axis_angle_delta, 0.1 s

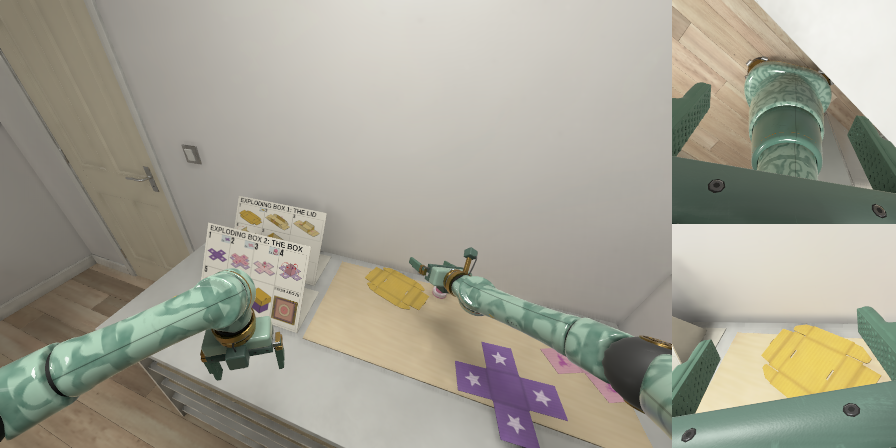R 641 -416 244, 94 1 -35, -7 -97 -23, 110. L 398 104 275, 0 0 -100, 0 -100 0, 110. Base. Camera 106 -16 798, 81 -15 -56, -18 -98 0

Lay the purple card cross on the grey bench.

right position: -2.0 -0.1 -3.2; rotation: -0.78 0.19 0.60 36.1
left position: 0.0 0.0 0.0
base: 0.0 0.0 0.0
